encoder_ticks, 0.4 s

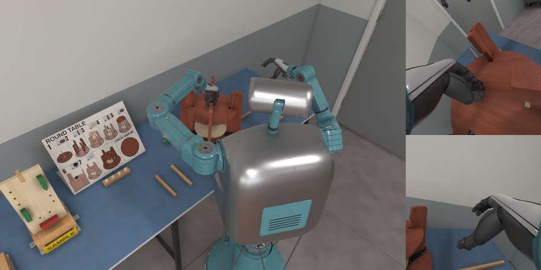R joints 57 35 -15 111 46 -69 40, 619 -200 379, 43 51 -74, 88 -5 47, 81, tips 15 -2 124, 21 95 126, 4 94 125. L joints 98 32 -83 80 96 -58 -14, 603 91 241, 1 -1 -100, -51 86 -2, 25, tips 23 -27 124, 22 -69 125, 3 -65 125. Torso joints 256. Base. Camera -607 409 1216, 70 -16 -70, -21 -98 2
2694,2447,1876,3312,2574,1259,2508,81,15,-2,124,21,95,126,4,94,125,3163,2411,1101,2955,3136,1384,1893,25,23,-27,124,22,-69,125,3,-65,125,256,0,0,2048

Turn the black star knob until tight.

2694,2448,1876,3312,2574,1259,2508,81,15,-2,124,21,95,126,4,95,125,3161,2410,1103,2955,3140,1382,1887,42,19,-17,124,22,-77,125,4,-76,125,256,0,0,2048
